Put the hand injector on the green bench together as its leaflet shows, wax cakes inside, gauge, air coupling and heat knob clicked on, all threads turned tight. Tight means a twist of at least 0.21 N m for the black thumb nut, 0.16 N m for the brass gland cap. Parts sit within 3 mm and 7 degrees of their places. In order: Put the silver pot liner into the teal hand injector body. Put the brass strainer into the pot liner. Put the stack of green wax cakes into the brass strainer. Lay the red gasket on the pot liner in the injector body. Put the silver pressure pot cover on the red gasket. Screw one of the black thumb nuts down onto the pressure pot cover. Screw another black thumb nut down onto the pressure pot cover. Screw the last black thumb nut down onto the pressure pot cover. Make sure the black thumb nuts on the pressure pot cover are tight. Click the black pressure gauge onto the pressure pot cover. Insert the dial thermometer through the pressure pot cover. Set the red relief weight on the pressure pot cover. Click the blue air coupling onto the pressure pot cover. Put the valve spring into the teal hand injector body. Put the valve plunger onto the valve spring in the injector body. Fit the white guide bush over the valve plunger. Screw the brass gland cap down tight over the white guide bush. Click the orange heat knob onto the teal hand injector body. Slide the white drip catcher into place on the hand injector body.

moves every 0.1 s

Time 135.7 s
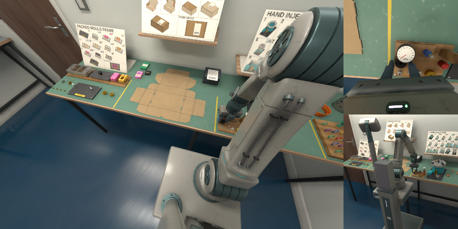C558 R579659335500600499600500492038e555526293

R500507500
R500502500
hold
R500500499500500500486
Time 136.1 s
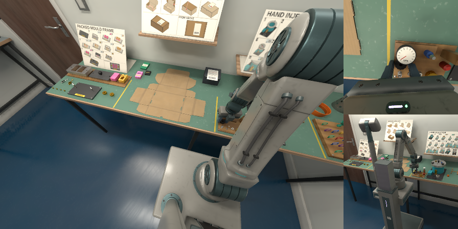C558 R579660335500600500600500492038e555526294

hold
R500500500
hold
R500500500500500500492
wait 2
R500487500
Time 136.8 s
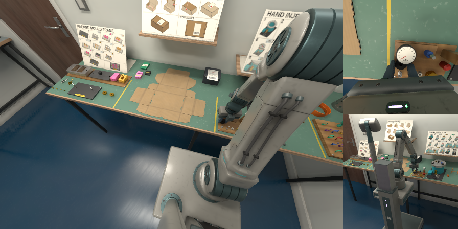C558 R579659335500600500600500492031e555526294

R500471500
R500456500
R503451501500498500500
R513458506500490500500
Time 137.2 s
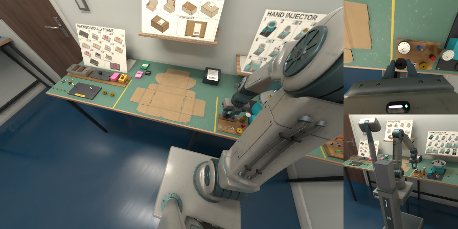C558 R580641336500600500600500495031e552521281

R526470512500479500500
R540481520499467500500
R550486524499459500500
R555488526500455500500
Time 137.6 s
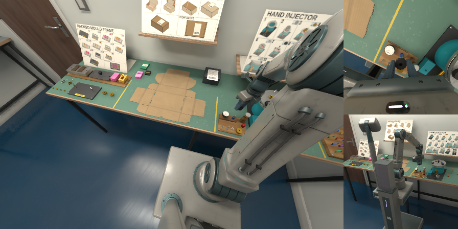C558 R597633344499600499590501544031e556523283

R556488526501454500500e523513528
R556488526501454500500
R556488527501454499500
R556488526501453499500
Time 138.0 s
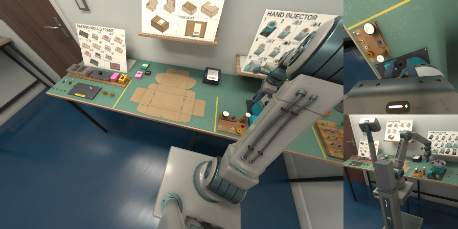C558 R621628356499600499542501591031e568529295

R555487526501453500500
R555488526501454500500
R555488526501454499500
R551490523501455499500
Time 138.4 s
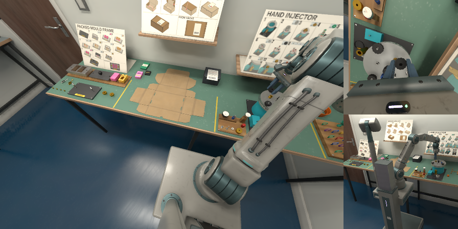C558 R644622367499600499476501597031e585540304

R543493520501459499500
R531499514501473500500
R519504509500488500500
R509504504
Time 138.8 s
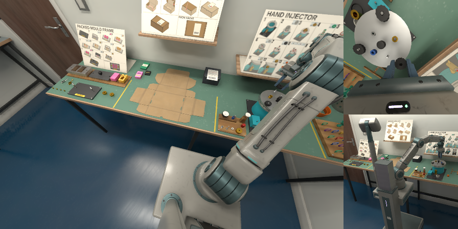C558 R656623372499600499445500584031e596552309

R502502502
hold
hold
hold
R500502499
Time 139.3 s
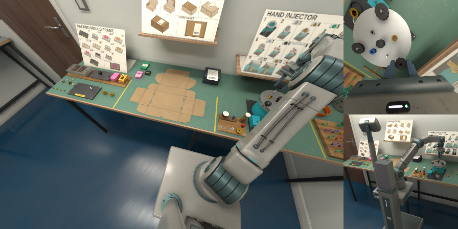C558 R656623372499600499445500584031e597553309

R500504499
R500506499501500499500
R500506499
R499505499
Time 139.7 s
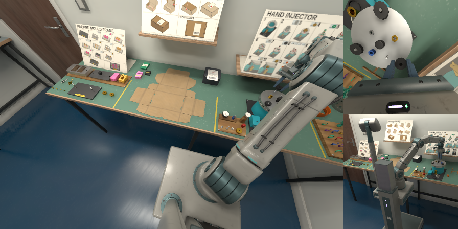C558 R656625372500600500445500584031e597552309

R500506500
R500506501
R500506500
R500506500
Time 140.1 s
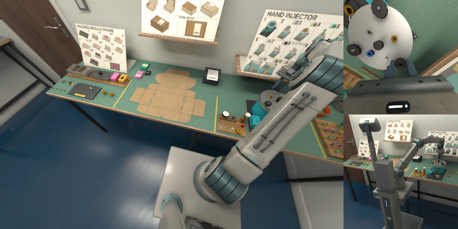C558 R656628372500600500445500584031e597552309

R500506500
R500505500
R500503500
hold
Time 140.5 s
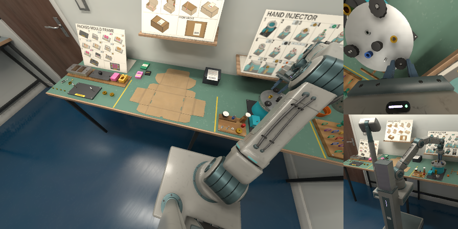C558 R656629372500600500445500584031e597553309

hold
R500501500500521500500
R500501500500543500500
R500501500500553500500
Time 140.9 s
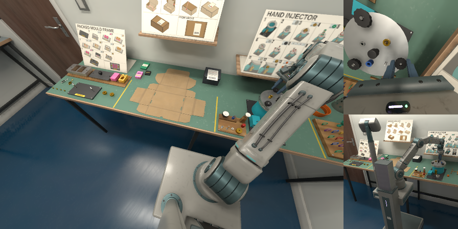C558 R656629372500600500482500598031e596553310

R500501500500554501500e490502510
R500501499500554501500
R500501499500554500500
R500502499499554500500
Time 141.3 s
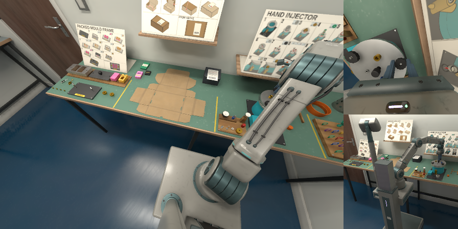C558 R656629372500600500557500582031e592553314

R500502499499554500500
R500502499500554500500
R500502499500554501500
R499502499499554501500
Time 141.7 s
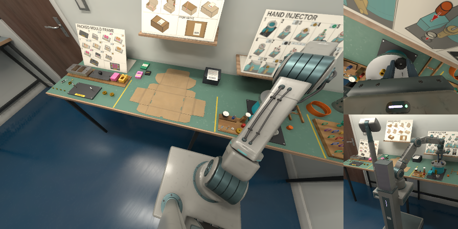C558 R656629372500600500599500517031e589554317

R499502499499554501500
R499502499499554501500e491505511
R499502499500554501500
R499502499500554501500
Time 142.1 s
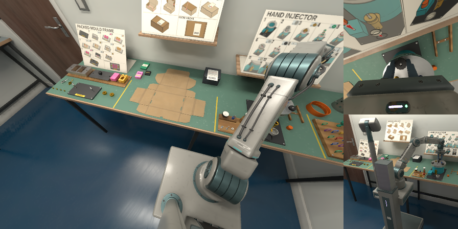C558 R656630372501600500581500442031e586556321

R499502499500554501500
R499502499500554501500
R499502499500554501500
R499502499500554501500e493509510
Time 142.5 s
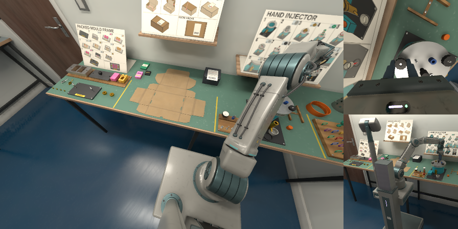C558 R656630372501600500515500401031e583558324

R499502499500554501500
R499502499500554501500
R499502500500554501500
R499503500499554500500
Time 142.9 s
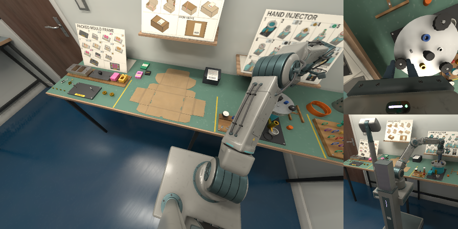C558 R657629372500600500440500420031e581561328

R499503500499554500500
R499503500500554501500e494509510
R499503500500553501500
R499503500500553501500
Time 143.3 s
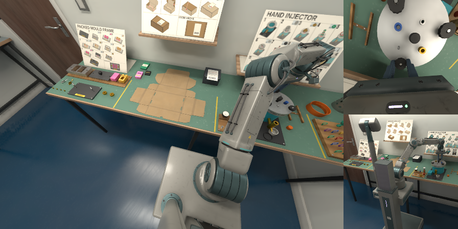C558 R657630372500600500401500485030e579564331

R499503500499554501500
R499503500499554501500
R499503500500554500500e495511509
R499503500500554500500
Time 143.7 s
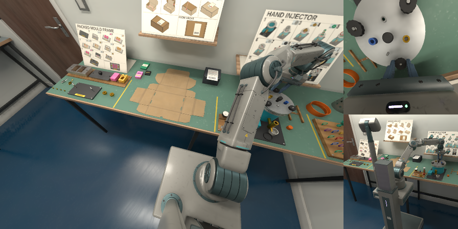C558 R656629372501600500420501560030e577567334

R499503500500550500500
R499503500500532501500
hold
hold
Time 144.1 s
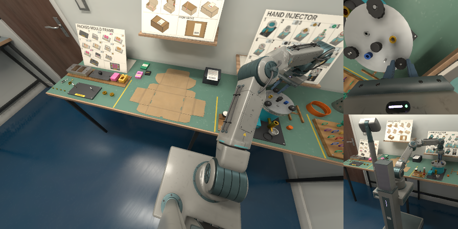C558 R656629372500600500449500586030e576569335

hold
R500500500500500500500
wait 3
R500500500500500500510
R500500500500500500507
hold
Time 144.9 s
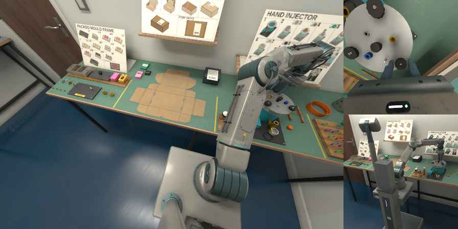C558 R656629372500600500449500586037e576569335

hold
R500500500500492500500
R500502500500471500500
R500502500500454500500
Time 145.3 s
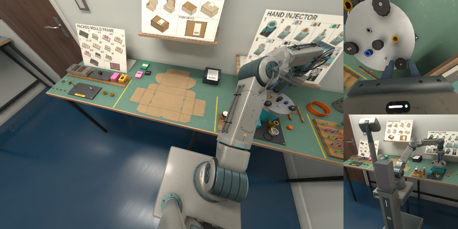C558 R656630372500600500434500575037e576569335

R500501499500447500500
R500500499500446500500
R500500500500446500500e503494495
R500499501500446500500
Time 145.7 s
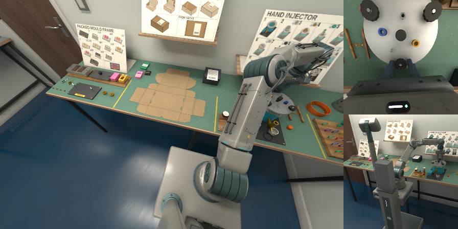C558 R656630372500600500400500506037e578565332

R500500500500446500500
R500500500500446500500
R499500500500446500500
R500499500500446500500
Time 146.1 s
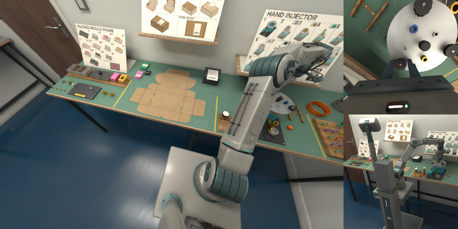C558 R656630372500600499426500433037e580562329

R500499499500446500500e505494493
R500500500500447500500
R500500500500447500500
R500499500500446500500
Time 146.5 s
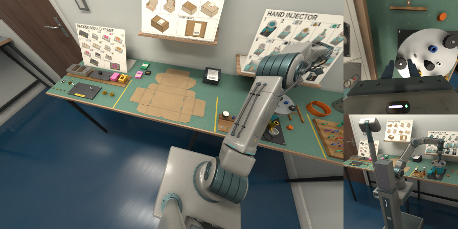C558 R656630372500600499496499400037e582559325

R500500499500446500500
R500500501500446500500
R500500500500446500500e506496494
R500499500500446500500
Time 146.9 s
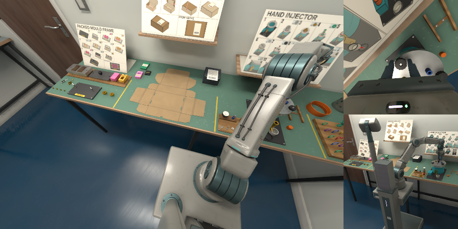C558 R656630372500600500569500427037e585557322

R500499500500446500500
R500500500500446500500
R500500500500446500500
R500500500500446500500
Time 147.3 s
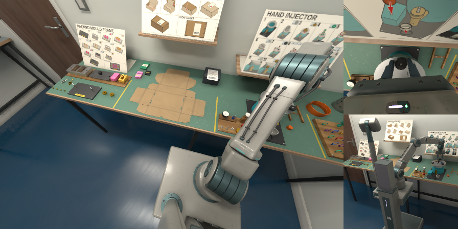C558 R656630372500600499600500498037e588555318

R500499500500447500500
R500500499500447500500e505498493
R500500499500446500500
R500500500500446500500
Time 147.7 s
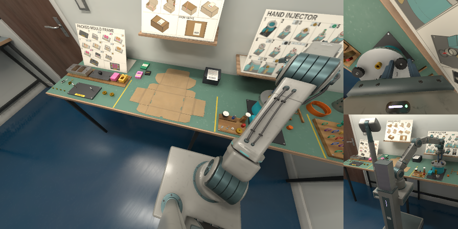C558 R656630372500600499571501570037e591554315

R501499500501446500500
R500500500501446500500
R499500500500446500500
R500500500500446500500
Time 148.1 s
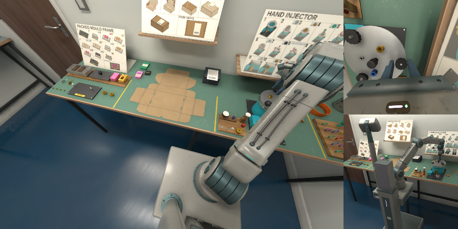C558 R656630372500600499499501600037e595553312

R500500500500446500500
R500500500500455500500
R500500500500475500500
R500500500
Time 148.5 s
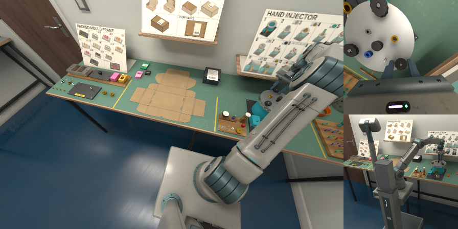C558 R656630372500600499442501581037e598553309

hold
R499499501501500500486
hold
hold
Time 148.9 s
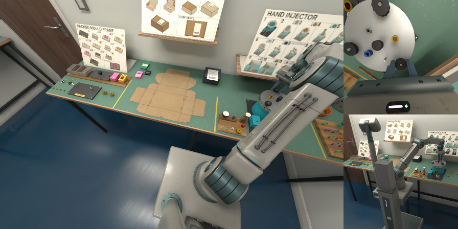C558 R656630372500600499441500581030e598553309

hold
R500499500500500500493
hold
R500499500500501500504
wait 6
R500499499
hold
hold
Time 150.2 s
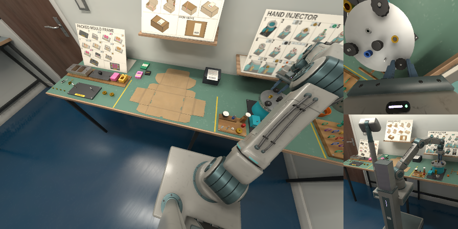C558 R656630372500600500442500581030e598553308

R500499499500522500500e493499506
R500499499500544500500
R500499499499553500500
R500499499499554500500
